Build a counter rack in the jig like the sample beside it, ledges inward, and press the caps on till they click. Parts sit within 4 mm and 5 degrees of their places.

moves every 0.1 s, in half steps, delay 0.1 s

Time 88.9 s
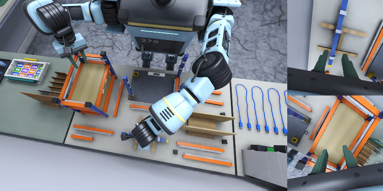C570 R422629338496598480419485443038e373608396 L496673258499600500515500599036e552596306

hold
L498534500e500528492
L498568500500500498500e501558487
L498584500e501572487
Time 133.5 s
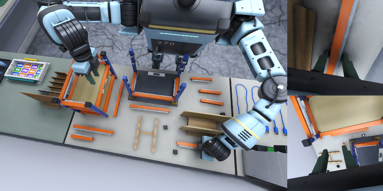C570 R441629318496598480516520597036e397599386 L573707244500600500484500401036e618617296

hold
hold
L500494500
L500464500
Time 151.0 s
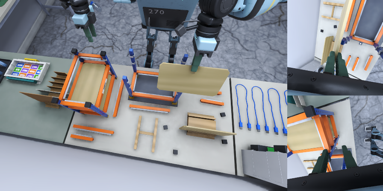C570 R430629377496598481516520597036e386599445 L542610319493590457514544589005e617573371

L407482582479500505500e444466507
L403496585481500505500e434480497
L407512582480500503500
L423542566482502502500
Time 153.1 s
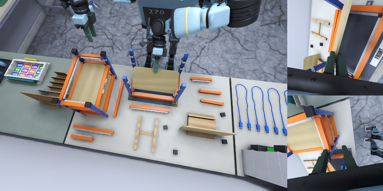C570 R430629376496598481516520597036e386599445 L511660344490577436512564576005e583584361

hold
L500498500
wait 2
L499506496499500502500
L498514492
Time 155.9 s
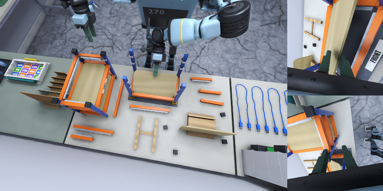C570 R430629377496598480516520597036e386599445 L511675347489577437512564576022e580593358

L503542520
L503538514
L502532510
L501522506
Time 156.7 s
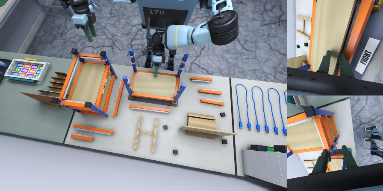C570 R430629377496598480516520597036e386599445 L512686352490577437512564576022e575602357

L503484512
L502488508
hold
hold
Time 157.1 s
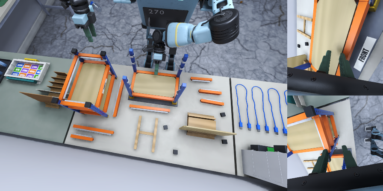C570 R430629377496598480516520597036e386599445 L512684354489577437512564576022e575600357

hold
hold
hold
L499500502
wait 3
L503470514
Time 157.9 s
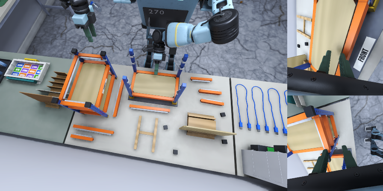C570 R430629377496598480516520597036e386599445 L512684354490577437512564576022e575600357

L505436528e506454509
L503404522e516430515
L500384508e528418522
L500372500
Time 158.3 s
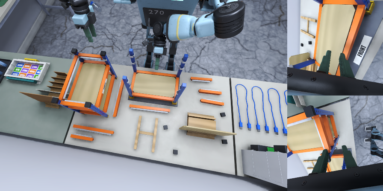C570 R430629377496598481516520597036e386599445 L513672358489577437512564576022e577592359

L502374500
L500372498
L500376498
L500398500e526450531
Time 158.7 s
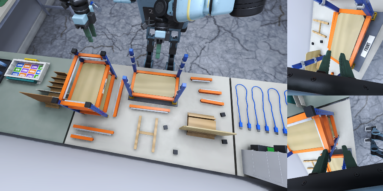C570 R430629377496598481516520597036e386599445 L513644358489577437512564576022e585576364

L500426500
L500460500
L500486498
hold
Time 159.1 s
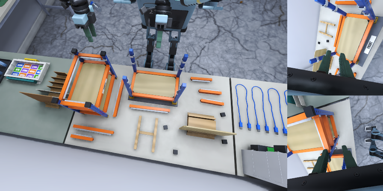C570 R430629377496598480516520597036e386599445 L513627358489577437512564576022e590568369

hold
L500500500
B500503500
B500507500
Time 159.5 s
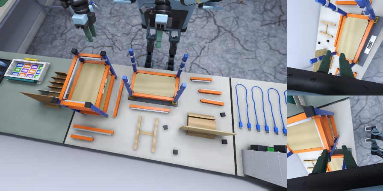C570 R430629377496598480516520597036e386599445 L513627358489577437512564576022e590568369

B500512500
B500517500
B499522499
B499526499
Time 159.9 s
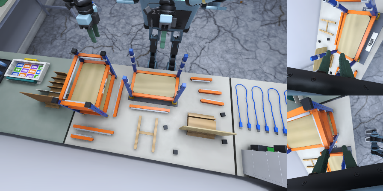C570 R436629376496598480516520597036e391599444 L518627357489577437512564576022e595568368

B499529500
B499532500
B499534499
B499536499
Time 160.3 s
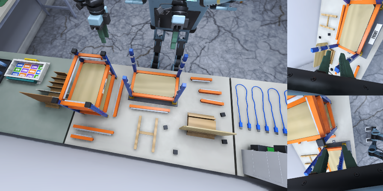C570 R449629374496598480516520597036e403599442 L531627355489577437512564576022e607568367

B499536500
B499537500
B499537499
B499536499
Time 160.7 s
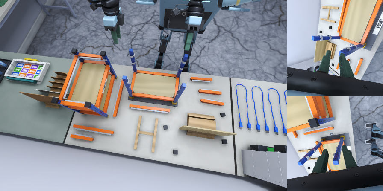C570 R464629372496598480516520597036e419599440 L547627353489577437512564576022e622568364

B499534499
B499531500
B499528500
B499525500
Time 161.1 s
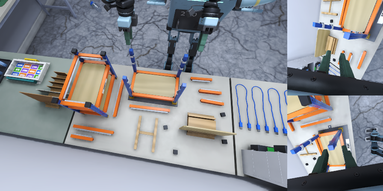C570 R479629370496598480516520597036e433599438 L561627351489577437512564576022e637568362

B499521499
B500516499
B500512500
B500507500
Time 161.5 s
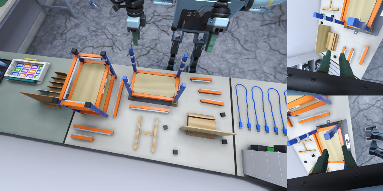C570 R487629369496598480516520597036e443599437 L570627350489577437512564576022e646568360

hold
hold
hold
hold
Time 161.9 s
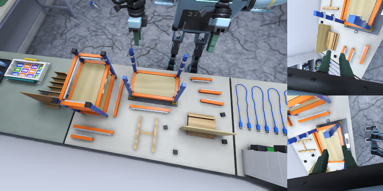C570 R488629369496598480516520597036e444599437 L570627350489577437512564576022e648568360

hold
L516534490510500500514
L530570480520500497500
L544600469528500495500
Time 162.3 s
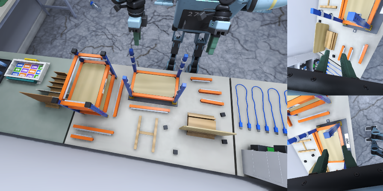C570 R488629369496598480516520597036e444599437 L572632348489580441512560579036e649570359

L551612465532500494500e551572467
L553620464536500495500e553576472
L551618467536498495500
L553620466536498495500
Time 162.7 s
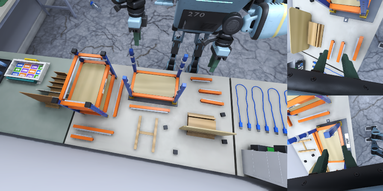C570 R488629369496598480516520597036e444599437 L583656341493592462514539591036e659585352

L553618466534500496500
L553616466533500494500
L552614469533500494500e521568495
L543594473528500495500
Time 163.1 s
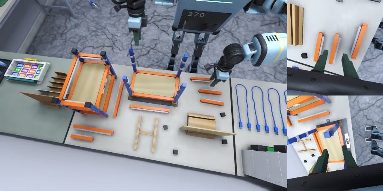C570 R488629369496598480516520597036e444599437 L595682333497599487515513598036e669603348

L534572479520500497500
L517538487510500500500
L505510497
hold
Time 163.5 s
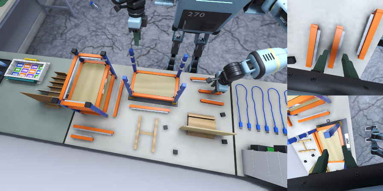C570 R488629368496598480516520597036e444599437 L601695329499600500515500599036e671613348

hold
L500500498
hold
L500512500
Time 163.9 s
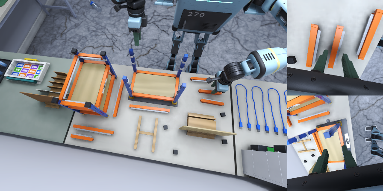C570 R488629369496598480516520597036e444599437 L601695329499600500515501599036e671613348

L500536502500498498500
L500552502
L500554502
L500540502502500500500
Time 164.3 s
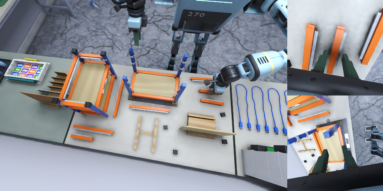C570 R488629369496598481516520597036e444599437 L601703330500600499514501599036e669616348

L500520502
hold
hold
L500500500498500500464
hold
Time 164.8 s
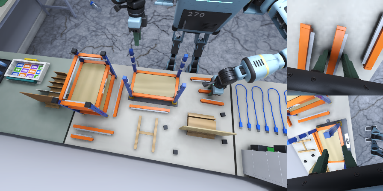C570 R488629369496598480516520597036e444599437 L601707330500600500514500599036e668620347

L500498500500500500500
hold
L500494498
L496468499500496500500
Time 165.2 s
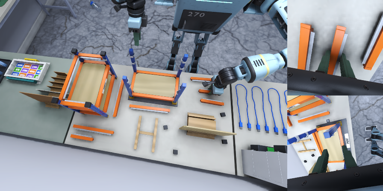C570 R488629369496598480516520597036e444599437 L601706330500600500514500599025e668619347

L489438499500490500500e502462500
L468414498500468500500e483450496
L446404497500446500500e466452494
L431400496500432500500e449448494
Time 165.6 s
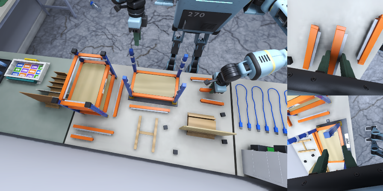C570 R488629369496598481516520597036e444599437 L598695330500600500503500600025e668613347

L429404497500428500500
L427402495500426500500
L427404497500426500500
L427400497500424500500
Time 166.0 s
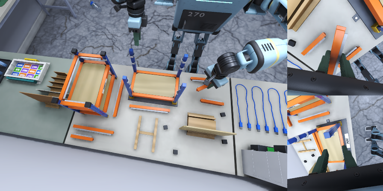C570 R488629369496598481516520597036e444599437 L583674329500600500453500588025e656602346

L427402495500426500500
L427402495500426500500
L427402497500426500500
L429404497498426500500
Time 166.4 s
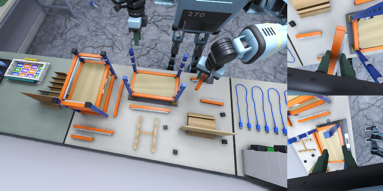C570 R488629369496598481516520597036e444599437 L567652328500600500413500549025e641592349

L429414495498426500500
L437462495500436500500
L450516496500448500500
L472566497500470500500e478524501
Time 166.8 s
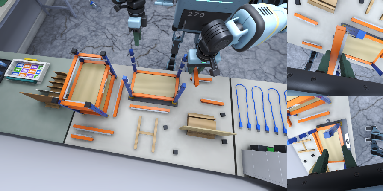C570 R488629369496598480516520597036e444599437 L552636328500600500400500498025e624585355

L491592498
L500590500
L500574500
L500538500
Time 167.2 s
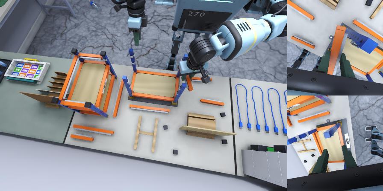C570 R488629369496598481516520597036e444599437 L548652327500600500401500485025e620592354

hold
hold
hold
hold
L501502512
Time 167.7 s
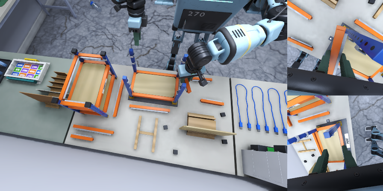C570 R488629369496598480516520597036e444598437 L548657327500600500401500485025e620594353

L500504525500504502500
L498502523500510502500
L494500516500516500500
L486500510500524500500
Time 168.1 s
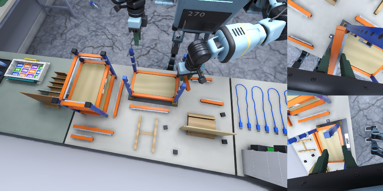C570 R488629369496598480516520597036e444599437 L548658331499600500401499489025e622593353

L481500507500528500500
L484500504500526500500
L488500503500520500500
L492500502500514500500
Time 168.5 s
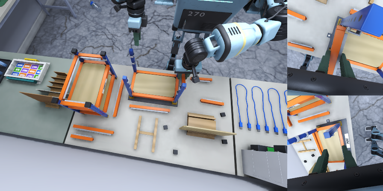C570 R488629369496598481516520597036e444599437 L545658332499600500400499507025e619595353

L494500500500510500500
L495500497
L497502497500502500500
L500508498
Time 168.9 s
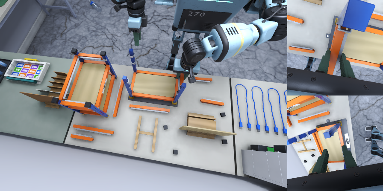C570 R488629369496598481516520597036e444598437 L543658332499600500401499515025e617595354

L500512498
L500518498
L500520500
L500520500
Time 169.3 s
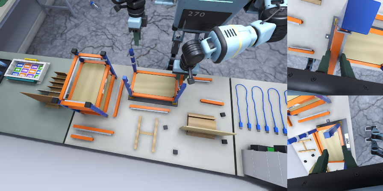C570 R488629369496598480516520597036e444598437 L543661332499600500401499516025e617597354

L500514500
L500508500
hold
hold
L500504500500500500514
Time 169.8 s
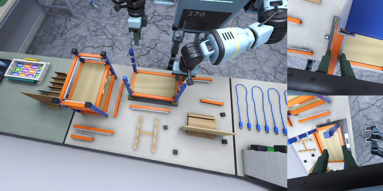C570 R488629369496598480516520597036e444598437 L543663332499600500401499515025e617598353

hold
hold
hold
R507510486 L500482500
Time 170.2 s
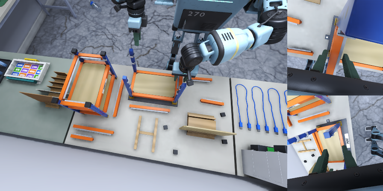C570 R488629369496598481516520597036e444599437 L543664332499600500401499515039e617599353

R519530458504500499500 L502450500
R532550430506498499500 L509418502500504500500
R541564409506498500500 L520396505500510500500
R546568404508500500500 L546410518500526500500
